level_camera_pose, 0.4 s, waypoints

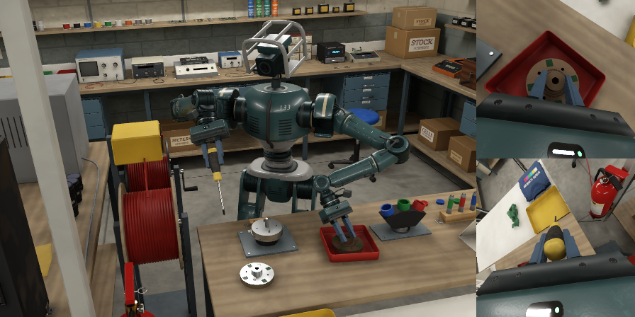R -88 561 1205, 16 74 -66, -96 27 7, 29. L 356 917 1317, 38 71 -60, -84 0 -54, 33. Base. Camera 962, -1 42 91, 100 3 0
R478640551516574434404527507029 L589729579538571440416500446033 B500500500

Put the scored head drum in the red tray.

R478640551516574434404527507000 L589730579538571440416500446052
